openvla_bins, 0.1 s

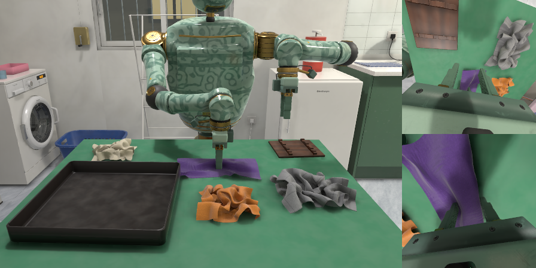R 60 94 1056, -1 93 36, 4 -36 93, 51. L 280 -66 1031, -1 98 19, -6 19 -98, 46. Base. Camera 479, -1 -93 -36

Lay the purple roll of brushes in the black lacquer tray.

127 128 128 127 128 128 112 128 128 128 128 128 128 108 128 128 128
